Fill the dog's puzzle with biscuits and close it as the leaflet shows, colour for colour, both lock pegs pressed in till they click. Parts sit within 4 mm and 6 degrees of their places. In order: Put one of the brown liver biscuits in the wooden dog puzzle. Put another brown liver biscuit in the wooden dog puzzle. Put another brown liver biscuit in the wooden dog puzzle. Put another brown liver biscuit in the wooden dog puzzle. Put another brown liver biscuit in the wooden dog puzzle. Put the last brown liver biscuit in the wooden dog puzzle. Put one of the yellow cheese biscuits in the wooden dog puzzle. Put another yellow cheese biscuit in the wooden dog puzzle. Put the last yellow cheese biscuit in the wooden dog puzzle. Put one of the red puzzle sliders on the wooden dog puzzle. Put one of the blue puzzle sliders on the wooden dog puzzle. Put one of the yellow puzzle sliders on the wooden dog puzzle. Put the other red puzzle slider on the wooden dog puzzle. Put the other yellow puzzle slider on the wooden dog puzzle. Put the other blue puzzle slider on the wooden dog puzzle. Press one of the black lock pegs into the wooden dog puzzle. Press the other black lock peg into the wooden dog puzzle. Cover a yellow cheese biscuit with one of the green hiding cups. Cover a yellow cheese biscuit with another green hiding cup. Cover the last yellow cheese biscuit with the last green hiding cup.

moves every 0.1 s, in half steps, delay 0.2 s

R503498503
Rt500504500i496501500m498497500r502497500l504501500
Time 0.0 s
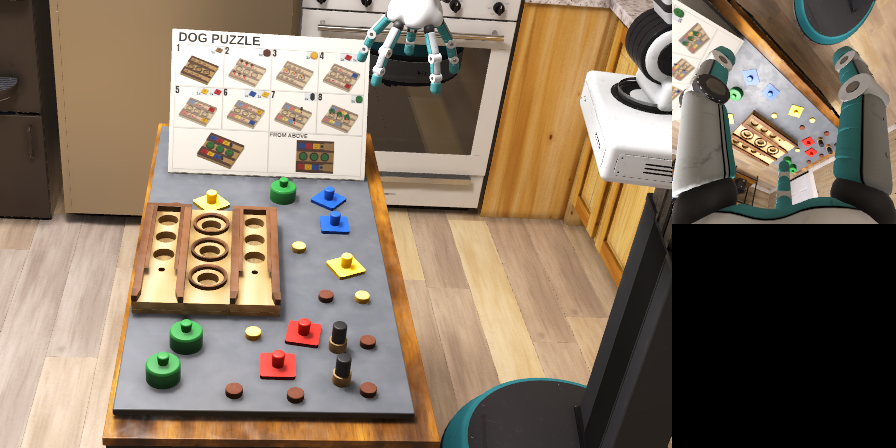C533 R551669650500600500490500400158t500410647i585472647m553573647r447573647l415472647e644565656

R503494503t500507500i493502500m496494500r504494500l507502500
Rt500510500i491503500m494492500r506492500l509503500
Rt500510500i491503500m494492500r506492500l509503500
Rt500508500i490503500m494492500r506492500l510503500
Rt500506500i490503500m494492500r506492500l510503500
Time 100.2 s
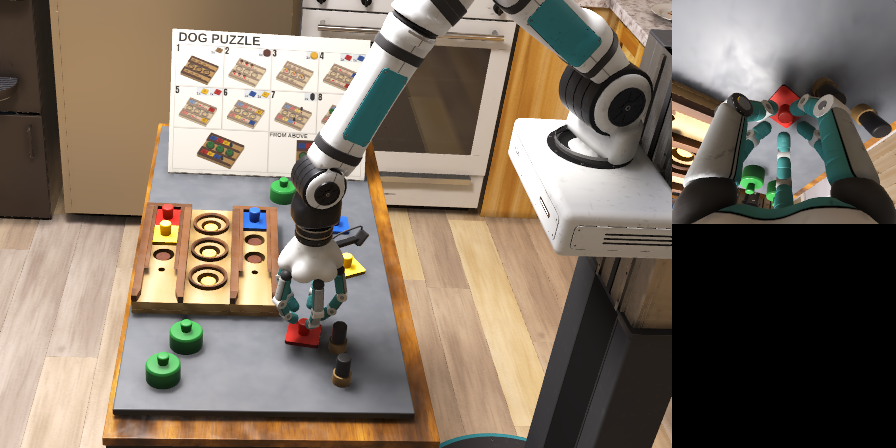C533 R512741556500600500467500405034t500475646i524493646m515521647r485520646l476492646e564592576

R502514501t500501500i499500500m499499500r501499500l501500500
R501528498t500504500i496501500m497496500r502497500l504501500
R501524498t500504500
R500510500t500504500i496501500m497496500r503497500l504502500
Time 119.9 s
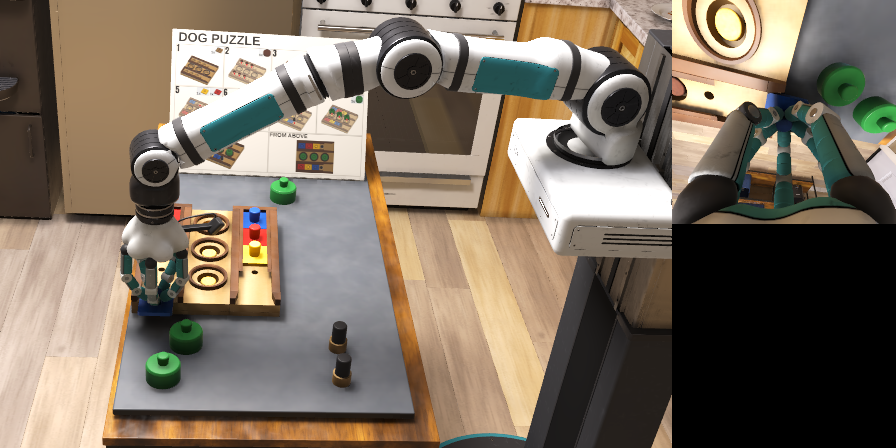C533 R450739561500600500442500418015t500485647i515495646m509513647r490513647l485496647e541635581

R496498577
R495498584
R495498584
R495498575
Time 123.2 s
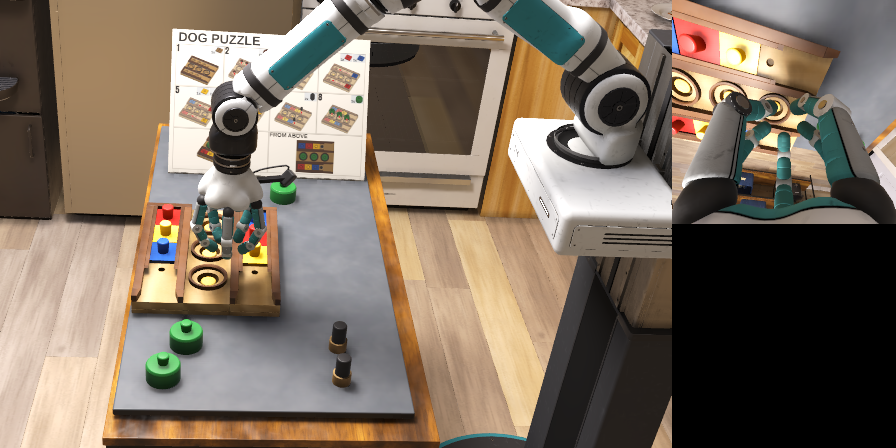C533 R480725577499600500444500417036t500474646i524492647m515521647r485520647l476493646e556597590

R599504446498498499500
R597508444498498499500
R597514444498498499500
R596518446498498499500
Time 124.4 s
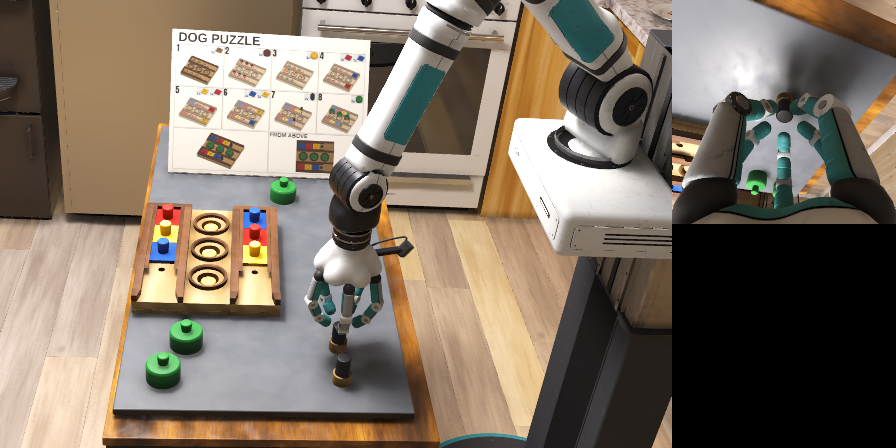C533 R527736549500600501446500416036t500474646i524492647m515521647r485520647l476493646e573585572

hold
R502498504
hold
R502498504
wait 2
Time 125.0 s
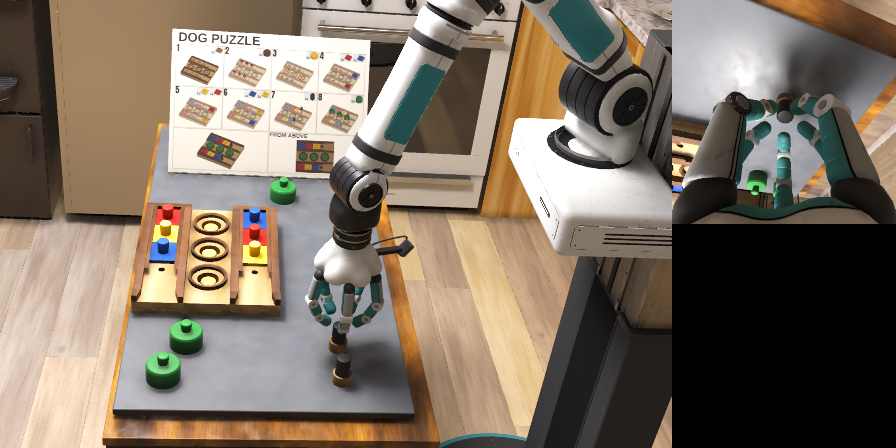C533 R527736550500600500446500416036t500474646i524492647m515521647r485520647l476493646e573585573

hold
R503514500t500502501i497501500m498497500r502497500l503501500
R501530498500498500500t500504501i495502500m497496500r503496500l505501500
R501524498t500504500m497496500r503496500
R502510501t500506500i495502500m497495500r503496500l505501500
Rt500506500i495502500m497495500r503496500l505501500
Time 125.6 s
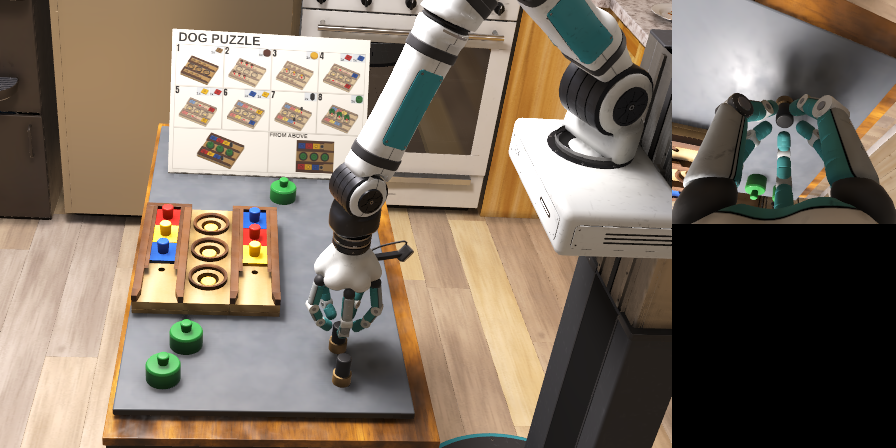C533 R527740549500600501447500415031t500476647i522493647m514519647r486519647l478493647e571587571

R503500503t500505500i495502500m496495500r503496500l505502500
Rt500502500i497501500m499499500r501499500l503501500
R502496501t500511494i485505491m490487491r509487491l514505491
R502484501t500521487i472509480m482476479r517476480l527509480
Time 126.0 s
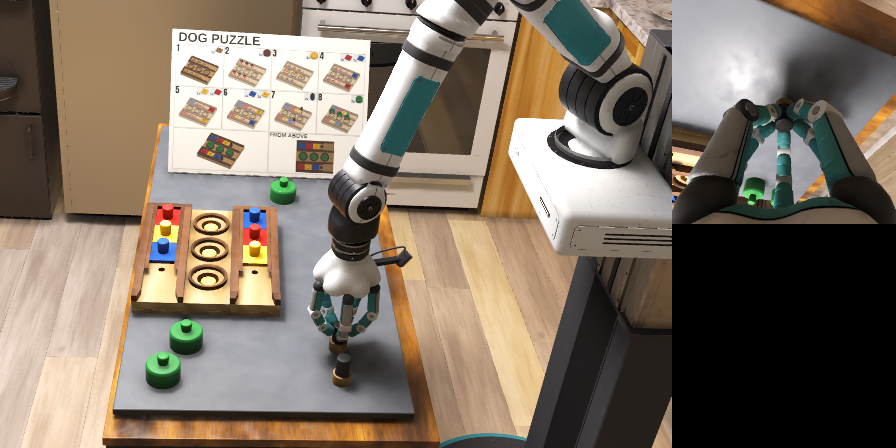C533 R527741549500600501447500415021t500482647i518495648m511515648r489515648l482494647e570588571

R500468503t500527480i464511469m477469468r522469469l536512469
R495452512t500526481m478470469r522470470l535511471
R486446522i466511471m478470470l534511472
R464450541
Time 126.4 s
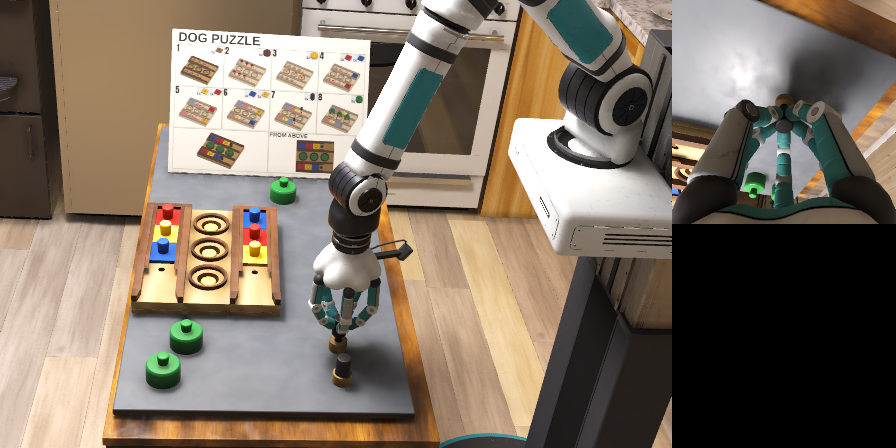C533 R527737549500600501447500415017t500484646i515495646m510513646r490514646l484495646e572586572

R447460557t500525483
R438474568
R437484572
R435492574
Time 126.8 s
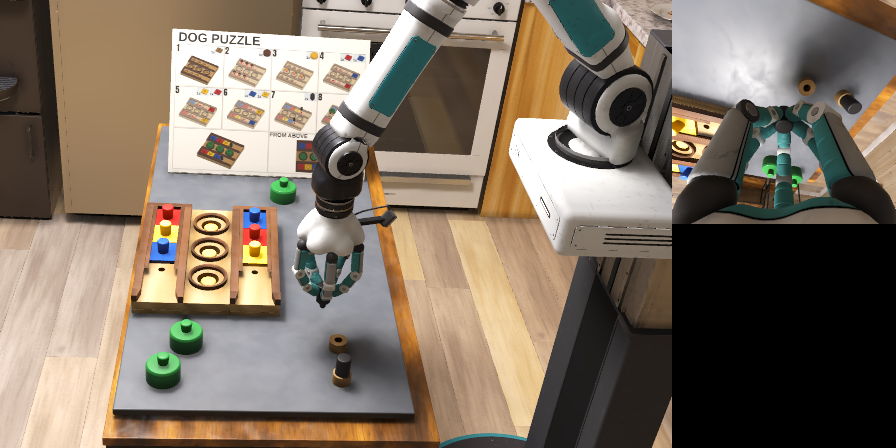C533 R517727559500600500447500415017t500484646i515495646m510513646r490514646l484495646e574582579

R434498575
R435508574
R437512572
R443520565
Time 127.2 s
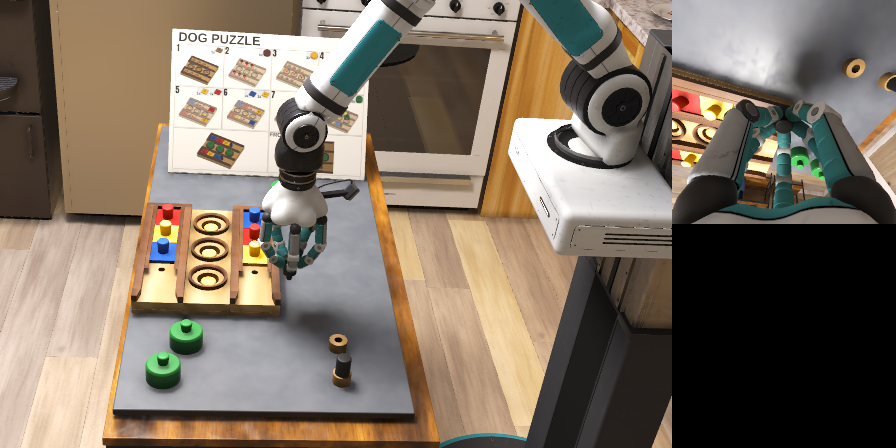C533 R502726575500600500447500415017t500484646i515495646m510513646r490514646l484495646e568585587

R452524554
R470526537
R484524521
R495514509
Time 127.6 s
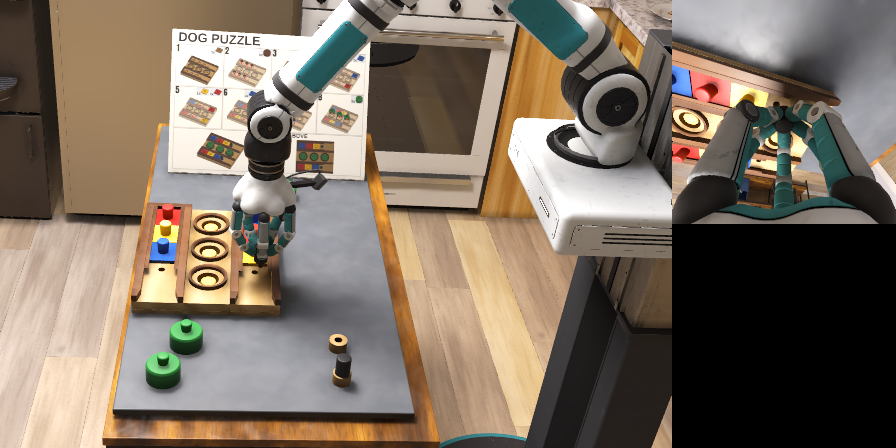C533 R490731587500600500447500415017t500484646i515495646m510513646r490514646l484495646e560592593

R500502503
hold
hold
R503502500i466510472m477471471
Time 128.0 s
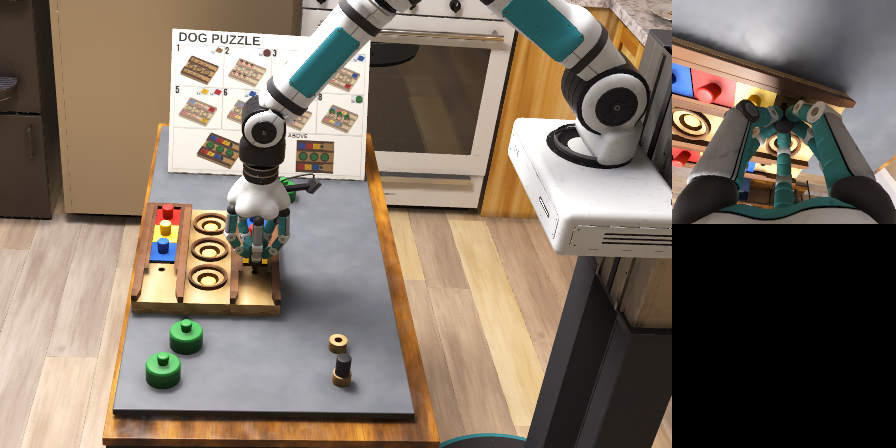C533 R489734589500600500447500415017t500484646i515495646m510513646r490514646l484495646e557595594

R503508500500502500500
R502510501
R502508501
R503506503
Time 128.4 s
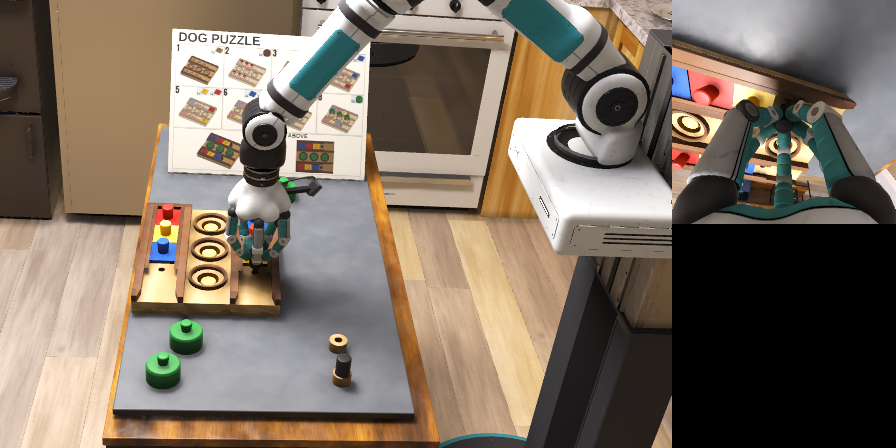C533 R489735588500600501446500416017t500484646i515495646m510513646r490514646l484495646e557596594

R503504503
hold
hold
R502508501
R502516501
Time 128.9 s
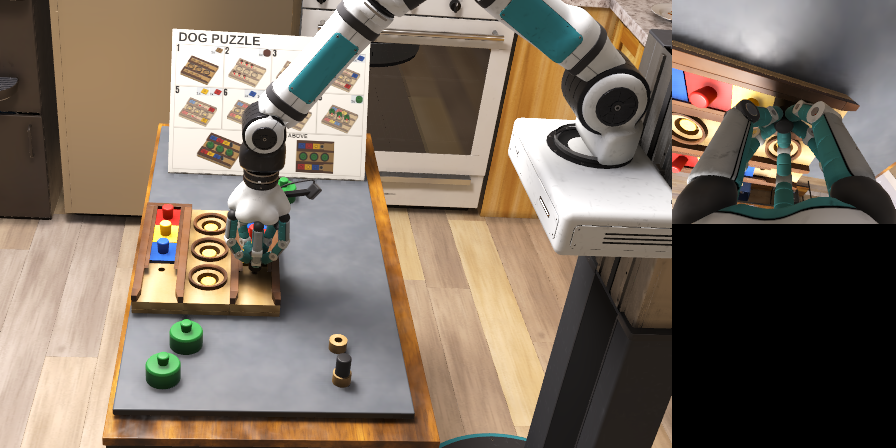C533 R489737589500600501446500416017t500484646i515495646m510513646r490514646l484495646e556597594

R503518503
R503518503
R503518503
hold
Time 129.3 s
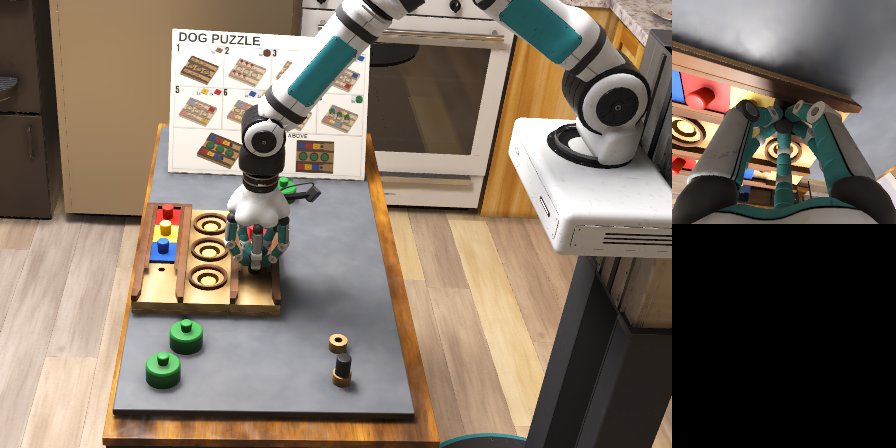C533 R489738589500600501446500416017t500484646i515495646m510513646r490514646l484495646e555598594

R504504501
R504500501
R503496503
R503494503
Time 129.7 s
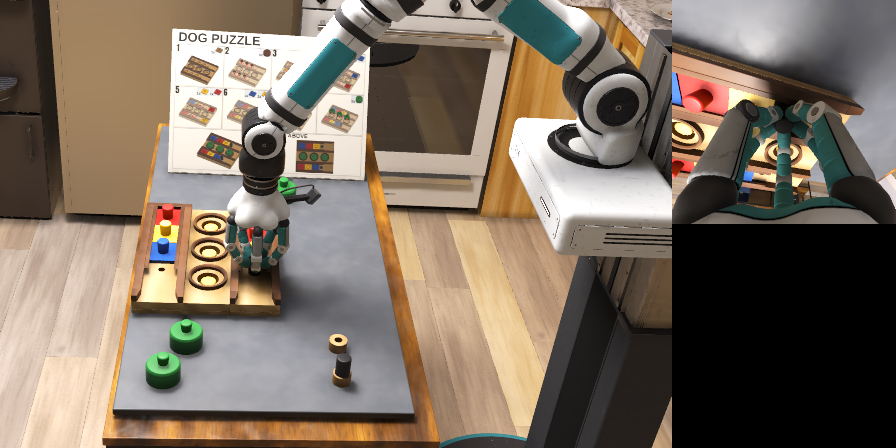C533 R489739589500600501446500416017t500484646i515495646m510513646r490514646l484495646e555599594

hold
hold
R502496501t500514492i481506488m488483488r512483488l519506488
R502498501t500499500i499500500m500499500r500499500l501500500
Ri501500500m500501500r500501500l499500500
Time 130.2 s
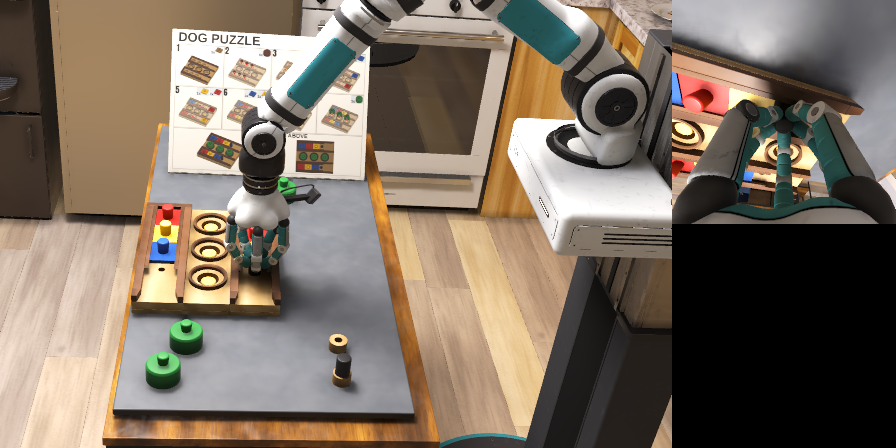C533 R489739589500600500446500416017t500484646i515495646m510513646r490514646l484495646e555598594

hold
Rt500500499i500500499m500500499r500500499l500500499
Ri500500499m500500499r500500499l500500499
Rt500496499i504499499m503504499r497503499l496499499
Rt500493500i507498500m504507500r496506500l493498500
Ri507498500m504506500
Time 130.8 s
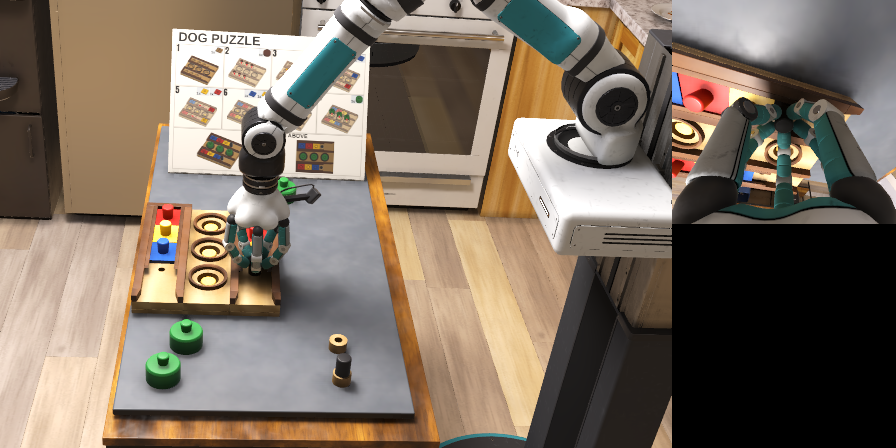C533 R489739589500600501446500416022t500481646i518495646m512515647r489516646l482494646e555598594

R503496503t500497501i504498501m502503501r498503501l497499501
R503482503
R504466498
R513456485
